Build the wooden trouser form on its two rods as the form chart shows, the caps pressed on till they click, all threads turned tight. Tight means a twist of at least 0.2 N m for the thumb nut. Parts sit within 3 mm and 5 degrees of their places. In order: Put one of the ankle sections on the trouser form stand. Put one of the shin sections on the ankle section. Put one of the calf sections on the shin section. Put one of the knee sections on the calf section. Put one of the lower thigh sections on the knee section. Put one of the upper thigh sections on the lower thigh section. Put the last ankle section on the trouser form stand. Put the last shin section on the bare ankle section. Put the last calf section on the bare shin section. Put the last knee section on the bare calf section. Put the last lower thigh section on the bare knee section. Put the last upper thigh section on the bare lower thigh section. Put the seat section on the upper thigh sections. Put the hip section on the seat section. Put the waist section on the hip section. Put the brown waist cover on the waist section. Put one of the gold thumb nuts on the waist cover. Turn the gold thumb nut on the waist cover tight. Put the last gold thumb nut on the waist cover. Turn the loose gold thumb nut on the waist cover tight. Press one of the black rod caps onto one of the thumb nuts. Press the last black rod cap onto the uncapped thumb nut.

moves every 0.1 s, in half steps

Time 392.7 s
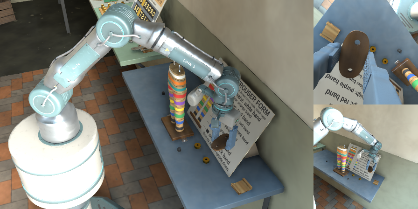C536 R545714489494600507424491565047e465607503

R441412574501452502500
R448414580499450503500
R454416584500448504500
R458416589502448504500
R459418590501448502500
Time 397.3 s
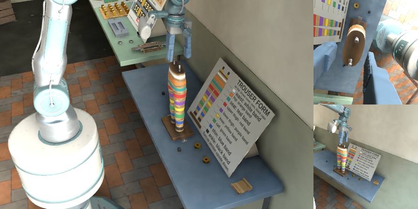C536 R509669550490599497406489467055e425585526

R539520421498474501492
R546570421499476503500
R543594435498482501500
R535606450497486499500
R530612460497488499496
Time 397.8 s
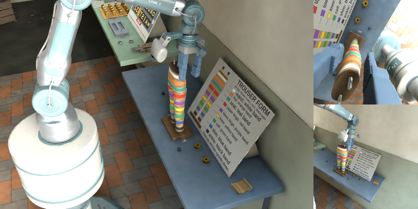C536 R520683532489599495415488449043e437588523

R527616466499490498500
R526618471499492498500
R525618473499492498500
R523620479497492499497
R522620481499492498500
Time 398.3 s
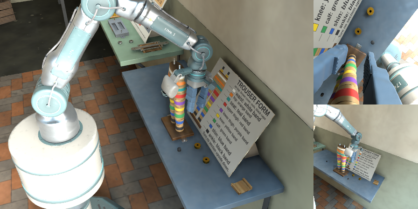C536 R527711525490599494419488443036e454598522

R521620482499494498500
R517618484499494498500
R514612487
R505592491499498498500
R498568496
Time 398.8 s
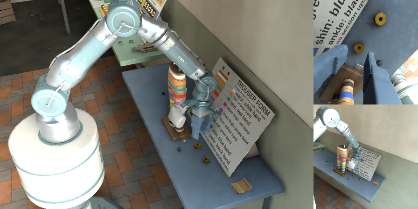C536 R532741520490599493422488439036e471611521

R496534500
hold
R498498501
hold
hold
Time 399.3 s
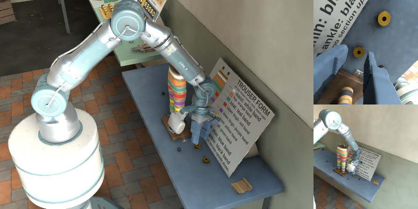C536 R532748520490599493422488439036e473614521

hold
R496516500
R495534498500498500500
R495540498
R497530499
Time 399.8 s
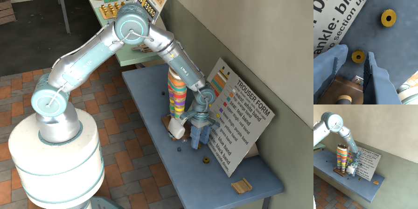C536 R531755520490599493422488438036e476617521

R496516500
hold
hold
R498498501
R498498501499500498479
hold
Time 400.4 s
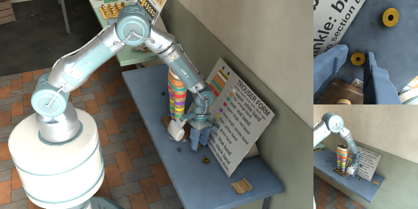C536 R531757520491599493422488438035e477618521

R498498501500500500500
hold
hold
hold
R498492501
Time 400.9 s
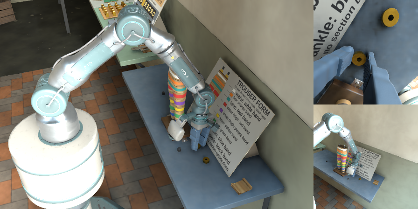C536 R531757520491599493422488438025e477618521

R498468501
R496440502
R496410506500492500500
R495392513500482500500
R492378521500472500500
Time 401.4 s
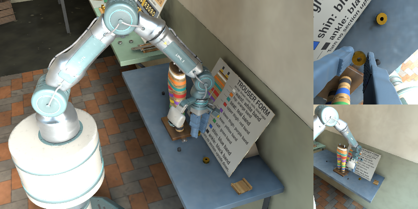C536 R531737521492599492428489432025e468608522

R490372526500466500500
R487368525500464500500
R488368523501466502500
R487368521499468503500
R487370519499468503500
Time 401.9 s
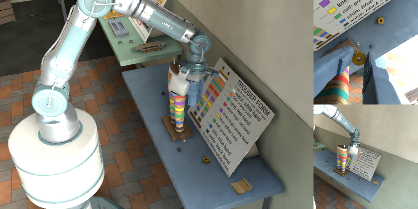C536 R528703527495599490453488413025e449595524

R486368517500470500500
R485368515500470500500
R484368518501468502500
R481378522501462502500
R474416531500450500500
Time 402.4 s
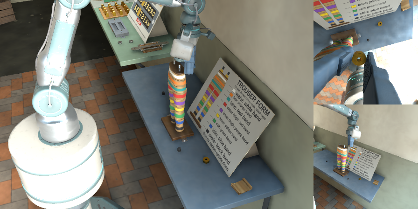C536 R524670532498599489483489402025e434587524

R467458543500444500500
R462494552498462501500
R464510553
R478510534501498502500
R491504510503500501500
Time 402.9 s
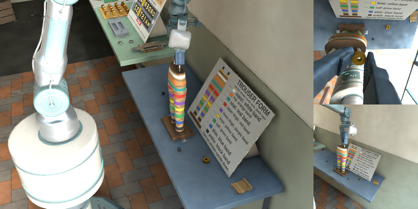C536 R517669543500599488506488401025e427585526

R497500499
hold
hold
R500504500
R500512500
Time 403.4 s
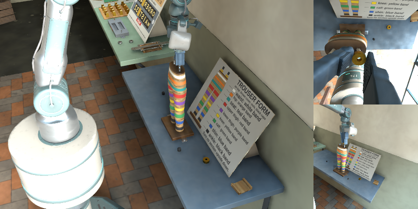C536 R517670543500599488505488401025e427585526

R500516500
R497514499
R497516499
R497520499
R498522501
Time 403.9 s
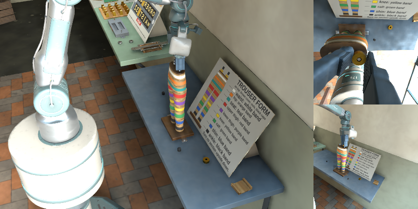C536 R517675543500599488505488401025e428585527

R498520501
R496512500
R498504501
hold
hold
R496504500500524500500
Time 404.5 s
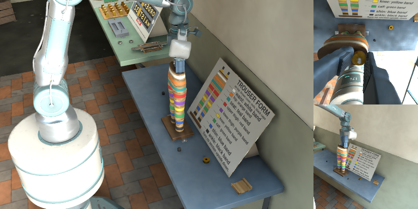C536 R517677543500599488505488401025e429586527

R492504501502552499500
R488504503502580499500
R487502506503602501500
R486502508501614502500
R487502510501618502500
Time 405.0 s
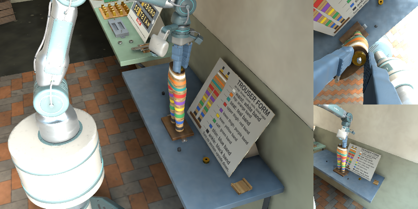C536 R515677544491599492429488431025e431586527

R490502513502618499500
R493502514502618499500
R496502515502618499500
R498502516502618499500
R503502516502618499500
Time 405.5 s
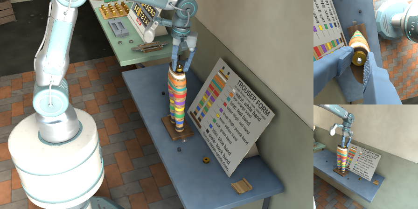C536 R514677547489599504405488529025e431586526

R505502515502618499500
R508502512502618499500
R509502511502618499500
R512502508502618499500
R513500505502618499500
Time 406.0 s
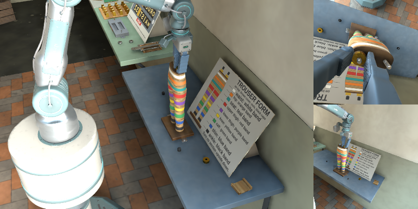C536 R516677550497599512470488595025e429585524

R514500502502616499500
R513500499502614499500
R512500497501614497500
R510500493501612497500
R509500491502610499500
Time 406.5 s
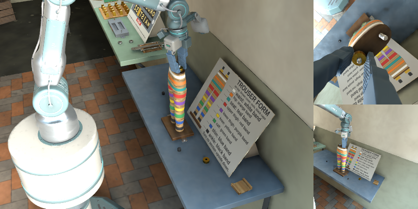C536 R520678549509599508573488567025e425584524

R507500490502608499500
R504500489499608498500
R501500488499608498500
R499500487500610500500
R497500488500610500500
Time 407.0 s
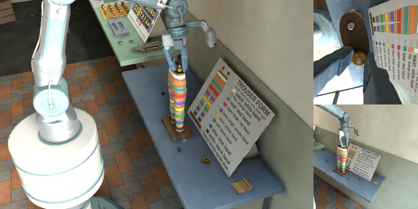C536 R520678546512599498598488485025e425584525

R494500487499610498500
R492500488499606498500
R493500490500590500500
R496500491500566500510
R497498493500536500500
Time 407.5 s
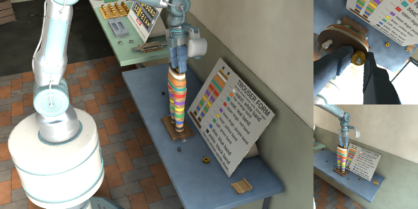C536 R519678543506599490552489415032e427585526

hold
R497498499
R498498501499496498500
R503496501499476498500
R505492502500452500500
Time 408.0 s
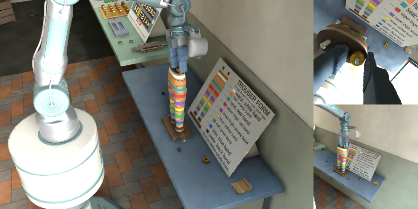C536 R520678543507599491559488420035e427585526

R507494506500422500500
R508496512500400500500
R506498515499392498500
R503498516501390497500
R499496518502390499500
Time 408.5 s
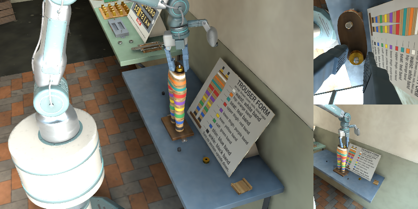C536 R522677547512599500599488499035e425584525

R495496518500392500500
R494498516500392500500
R489498514502392499500
R486498513502390499500
R483498510500388500500
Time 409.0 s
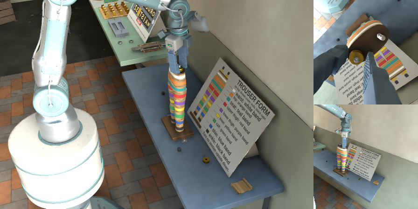C536 R520677550508599510563487577035e425584524

R482498508500386500500
R482498504500386500500
R480498500500384500500
R479498496501384502500
R480498494499384503500
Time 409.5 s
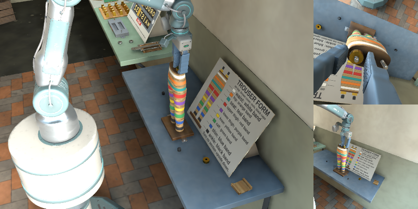C536 R516677551497599512464487592035e428585525

R482498488498384501500
R485498487500382500500
R488498483500382500500
R492498482498384501500
R496498482498384501500
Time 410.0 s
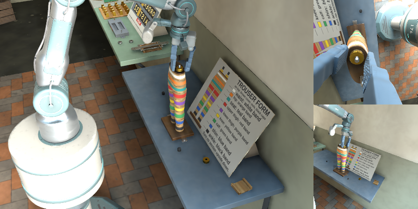C536 R512677547488599501401488502035e430586526

R501498482498384501500
R505498482499384498500
R506498484499384498500
R509498485499384498500
R513498490497384499500
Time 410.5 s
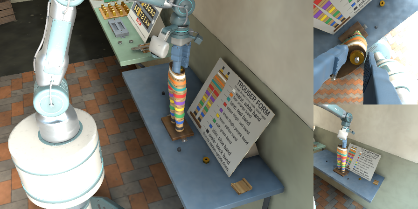C536 R515677543494599491450489414035e430586526

R515498494497390499500
R511498500498410501500
R507498501500434500500
R503496501499466498500
R500496500499490498500
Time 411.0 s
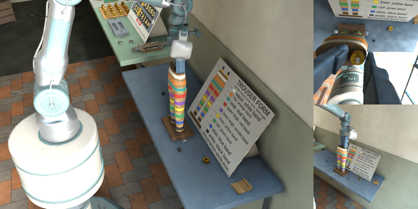C536 R517677542501599488509488401035e428585527

hold
hold
R497498499502500499480
hold
R497498499500500500500
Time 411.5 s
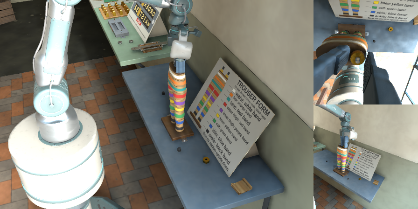C536 R517677543501599489509489401027e428585526

hold
hold
hold
R498496496500504500500
R497496497500522500500
R493498499502546499500
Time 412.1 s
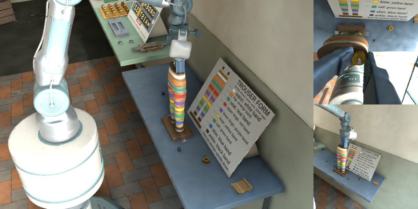C536 R517678543500599488503488401025e428586527

R489498500502574499500
R486498504500594500500
R487498506501606502500
R488498508501610502500
R490498511500610500500
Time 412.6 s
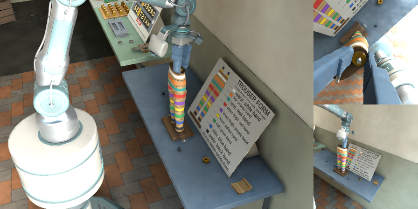C536 R515678544491599492428488432025e431586527

R492498512500610500500
R493498514502608499500
R496498515502608499500
R500498515503610501500
R502498514502610499500
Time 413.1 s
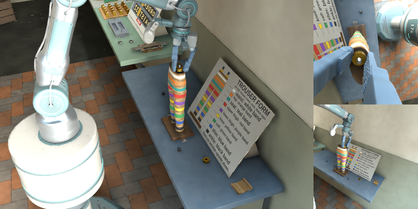C536 R514678547488599502402488514025e432586526

R506498513502610499500
R508498512502610499500
R509498511502610499500
R510498509502608499500
R513498505502608499500
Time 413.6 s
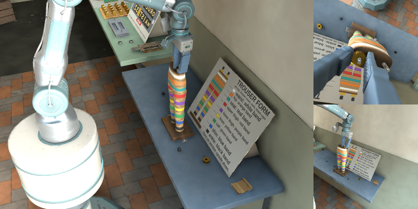C536 R516678550497599512469488594025e429585525

R512498503502610499500
R513498501502608499500
R513498499502606499500
R511498495502604499500
R510498493499604498500
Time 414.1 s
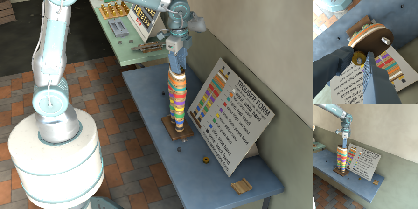C536 R519678549507599510562488578025e425584524

R509498491499602498500
R507498490499600498500
R504498489499600498500
R501498488499600498500
R499498487500602500500
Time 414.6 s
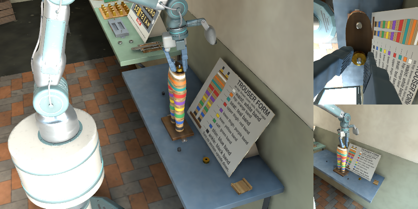C536 R520678547512599501599488506025e424584525

R497498488500602500500
R494498487500602500500
R494498487500598500500
R495498489500580500500
R496498491498558501510
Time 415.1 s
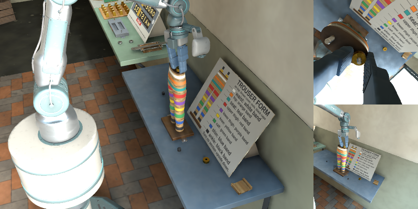C536 R519678544508599492561489422025e426585526

R499498492498532501500
hold
hold
R497498499500496500500
R501496502500476500500
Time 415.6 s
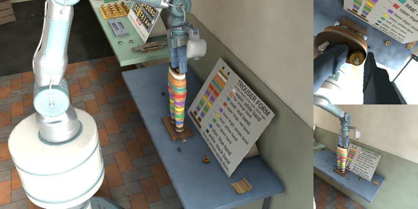C536 R519678543506599490550488414035e427585526

R503496503500450500500
R508496508500422500500
R508496512499400498500
R506498515501390497500
R503498516502390499500
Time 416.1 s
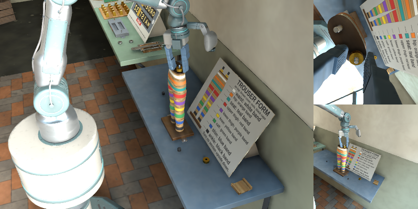C536 R522678545512599497594488469035e425585525

R498496516500392500500
R497496517499392498500
R492498517502392499500
R489498514502390499500
R486498513500390500500
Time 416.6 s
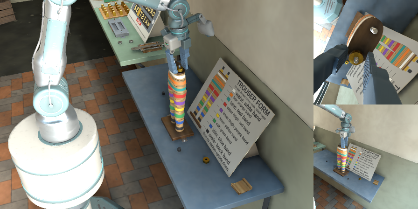C536 R521678549510599507583488554035e425584525

R483498512500390500500
R482498508500388500500
R482498504500384500500
R480498500500384500500
R479498496501384502500
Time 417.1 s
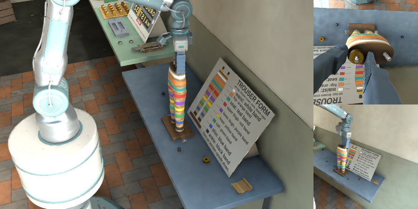C536 R517678551499599512485488598035e428585525

R479498492501384502500
R482498488500382500500
R485498487500382500500
R488498483498384501500
R492498482498384501500
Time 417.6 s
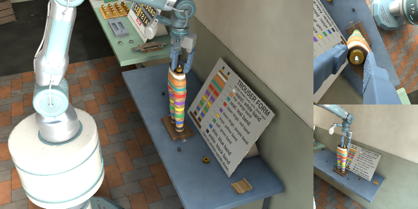C536 R513678548489599505407488534035e430586525

R496498482498382501500
R501498482499382498500
R503498483499384498500
R506498484497384499500
R511498486497384499500
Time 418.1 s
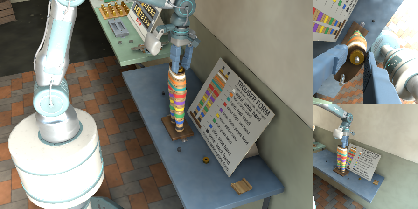C536 R514678544491599493426489434035e430586526

R513498490498384501500
R515496494500390500500
R513498499499410498500
R507498501499436498500
R501498502499466498500
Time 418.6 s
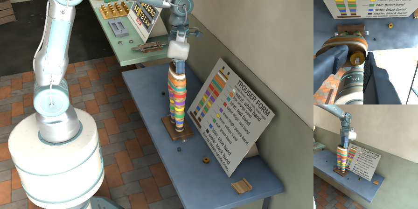C536 R517678542500599488504488401035e429586527

hold
hold
R499496498500500500480
R497498499500500500500
R498498501
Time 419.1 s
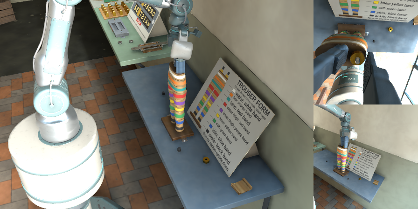C536 R518678542501599488509488401034e428585527

hold
hold
hold
R498496496500504500500
R497496497502522499500
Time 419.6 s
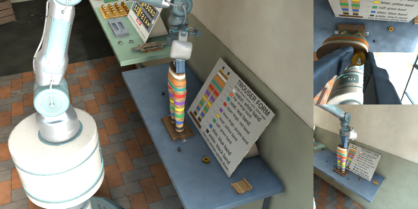C536 R517678543501599488508488401025e428586527

R493496499502546499500
R489496500500574500500
R486496504500596500500
R487496506500606500500
R489496509501608502500
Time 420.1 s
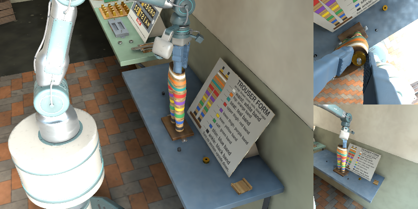C536 R515678544493599490443488419025e431586527

R490496511503610501500
R492496512502610499500
R495496513500610500500
R498496514500610500500
R500496515502610499500
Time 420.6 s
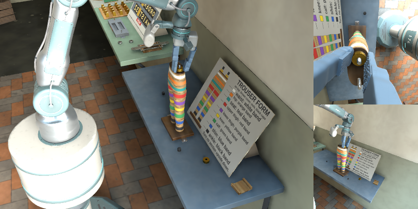C536 R514678547488599501401488505025e432587526

R502494514502610499500
R506494515502608499500
R508494512502608499500
R509494511502610499500
R512494508502610499500
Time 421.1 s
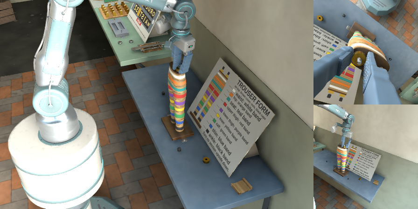C536 R515678549494599511451488586025e429586525

R513494505502610499500
R514494502502610499500
R513494501500608500500
R513494499499606498500
R511496495499604498500
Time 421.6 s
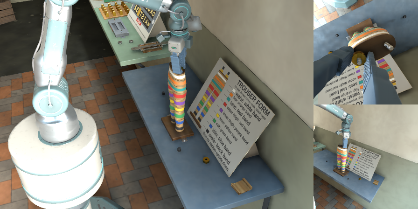C536 R518678550504599512538488592025e426585524

R510496493499602498500
R509496491499602498500
R507496490499602498500
R504496489499600498500
R501496488500600500500
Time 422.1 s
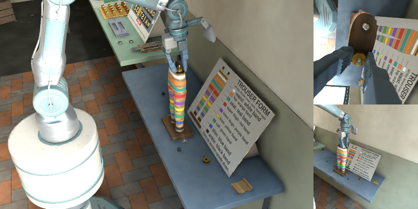C536 R520678547512599503598488515025e424584525

R499496487500600500500
R497496488500602500500
R494496487500602500500
R494496487500598500500
R495496489498580501500
